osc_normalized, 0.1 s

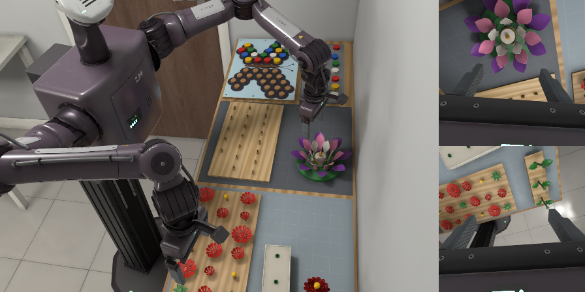R 441 -309 377, 0 0 -100, 0 -100 0, 110. L 539 328 193, 1 0 -100, -20 -98 0, 86. Base. Camera 756 -654 1191, -35 59 -73, 91 40 -11

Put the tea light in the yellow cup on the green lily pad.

[-0.003, 0.001, 0.001, 0.000, 0.000, 0.000, -1.00, -0.046, -0.007, 0.022, -0.002, -0.005, 0.000, -0.99, 0.000, 0.000, 0.000]
